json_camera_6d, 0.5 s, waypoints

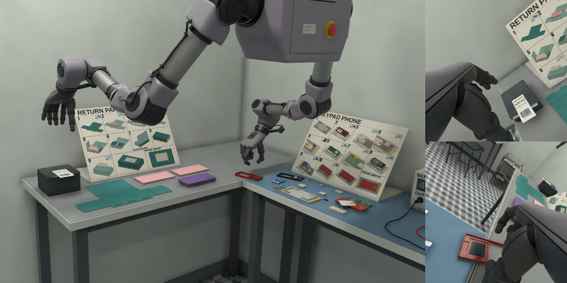R 167 96 1842, -1 98 20, -79 11 -60, 30, tips 16 15 110, 24 77 110, 5 44 74, -11 40 66, -27 38 60. L -495 -56 1486, -4 97 25, 63 22 -74, 96, tips 15 12 123, 26 -105 124, 5 -106 125, -16 -106 122, -40 -102 103. Base. Camera 607, 4 -97 -25
{"right": {"position": [0.167, 0.096, 1.842], "rotation": [0.612, 0.162, -0.774, -0.791, 0.112, -0.602], "gripper": 0.030, "thumb": [0.016, 0.015, 0.110], "index": [0.024, 0.077, 0.110], "middle": [0.005, 0.044, 0.074], "ring": [-0.011, 0.040, 0.066], "little": [-0.027, 0.038, 0.060]}, "left": {"position": [-0.495, -0.056, 1.486], "rotation": [0.774, -0.128, 0.620, 0.632, 0.221, -0.743], "gripper": 0.096, "thumb": [0.015, 0.012, 0.123], "index": [0.026, -0.105, 0.124], "middle": [0.005, -0.106, 0.125], "ring": [-0.016, -0.106, 0.122], "little": [-0.040, -0.102, 0.103]}, "base": [0.000, 0.000, 0.000]}

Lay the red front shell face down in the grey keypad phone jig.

{"right": {"position": [0.153, 0.137, 1.838], "rotation": [0.733, 0.124, -0.668, -0.680, 0.160, -0.716], "gripper": 0.030, "thumb": [0.016, 0.015, 0.109], "index": [0.024, 0.078, 0.110], "middle": [0.005, 0.044, 0.074], "ring": [-0.011, 0.040, 0.067], "little": [-0.027, 0.038, 0.060]}, "left": {"position": [-0.495, -0.056, 1.486], "rotation": [0.774, -0.130, 0.620, 0.632, 0.221, -0.743], "gripper": 0.096, "thumb": [0.015, 0.012, 0.123], "index": [0.026, -0.105, 0.124], "middle": [0.005, -0.106, 0.125], "ring": [-0.016, -0.106, 0.122], "little": [-0.040, -0.102, 0.103]}, "base": [0.000, 0.000, 0.000]}
